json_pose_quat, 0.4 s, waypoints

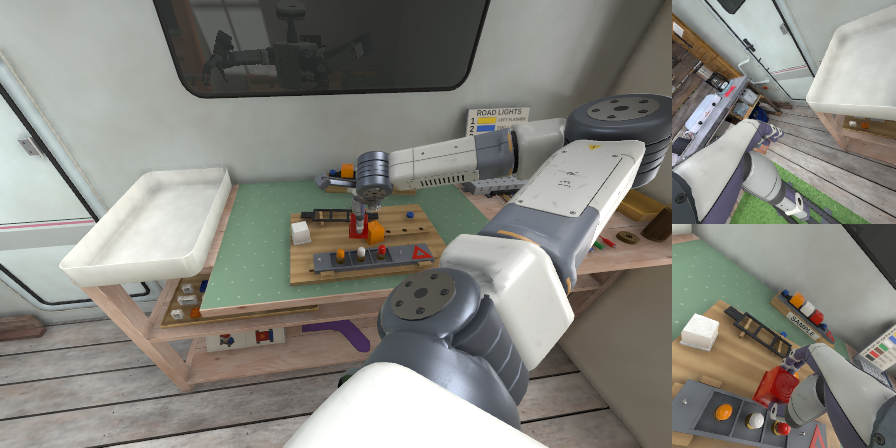R 323 -570 125, 0 0 -100, 48 -88 0, 42, tips 15 18 124, 24 75 125, 7 75 125, -10 42 56, -22 42 51. L 625 2 258, 0 0 -100, -100 0 0, 96, tips 15 12 123, 21 -106 124, 4 -106 125, -13 -107 122, -28 -104 102. Base. Head -59 39. Camera 95 -74 553, 40 -67 -63, -86 -52 0
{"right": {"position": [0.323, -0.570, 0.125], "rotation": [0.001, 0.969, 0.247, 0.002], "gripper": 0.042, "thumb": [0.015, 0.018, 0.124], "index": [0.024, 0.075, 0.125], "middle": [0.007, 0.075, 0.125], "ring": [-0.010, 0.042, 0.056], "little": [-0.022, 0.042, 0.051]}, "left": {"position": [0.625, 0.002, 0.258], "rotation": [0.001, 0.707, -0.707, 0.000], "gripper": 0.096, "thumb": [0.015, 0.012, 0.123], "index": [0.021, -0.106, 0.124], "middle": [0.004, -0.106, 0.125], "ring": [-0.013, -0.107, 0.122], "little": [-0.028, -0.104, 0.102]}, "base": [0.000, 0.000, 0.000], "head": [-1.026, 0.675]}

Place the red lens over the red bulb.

{"right": {"position": [0.255, -0.575, 0.096], "rotation": [-0.002, 0.945, 0.327, 0.003], "gripper": 0.027, "thumb": [0.016, 0.033, 0.122], "index": [0.023, 0.068, 0.124], "middle": [0.006, 0.068, 0.123], "ring": [-0.010, 0.043, 0.056], "little": [-0.021, 0.042, 0.050]}}
